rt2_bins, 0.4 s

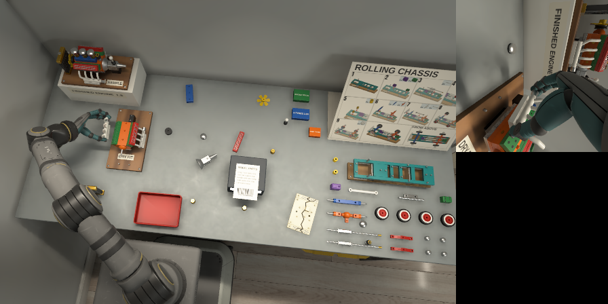R 521 270 84, 3 -71 -71, 99 13 -8, 68, tips 13 2 104, 17 82 105, 4 82 105. Base. Camera 136 -186 1153, 31 3 -95, 11 -99 0

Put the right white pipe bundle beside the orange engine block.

0 128 123 104 129 119 117 88 128 128 128 128 128 128 128 128 128 128 128 128
